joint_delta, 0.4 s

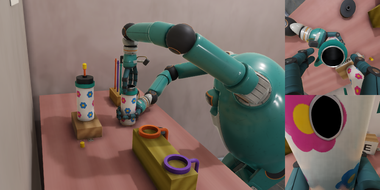R joints 85 42 -77 99 139 15 23, 560 139 48, 45 89 -10, 89 -45 -1, 11, tips 0 -19 143, 12 10 144, -12 10 144. L joints 142 52 -103 83 -58 84 136, 541 100 177, 0 0 -100, 12 99 0, 92, tips 0 55 145, 12 -54 147, -12 -54 147. Torso joints 408. Base. Camera 360 1142 527, 11 -93 -34, -99 -13 5

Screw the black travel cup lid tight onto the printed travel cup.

R504500496500504502499489t500512496i500495499m500494499 L531551536549506551402495t500497500i500500500m500502500 B500500500
